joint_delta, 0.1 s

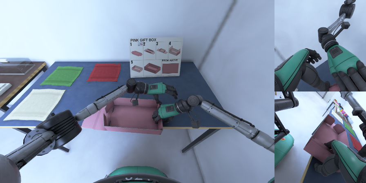R joints 25 52 -45 105 85 -59 -60, 376 -140 23, 0 5 -100, 5 100 5, 34, tips 15 26 124, 21 75 126, 4 75 125, -13 72 122, -28 72 109. L joints 49 10 -61 64 123 -49 -87, 462 -172 119, -5 -66 -75, 5 74 -67, 75, tips 17 3 121, 21 -88 125, 4 -87 125, -13 -87 122, -27 -90 109. Torso joints 301. Base. Head 0 44. Camera 111 0 575, 67 0 -74, 0 -100 0

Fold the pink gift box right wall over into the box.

R507509506521502490520497t500499500i500495500m500495501r500498499l500500500 L503517499537492510527503t497504499m500500500r500500500l500500500 B500500500 E501500
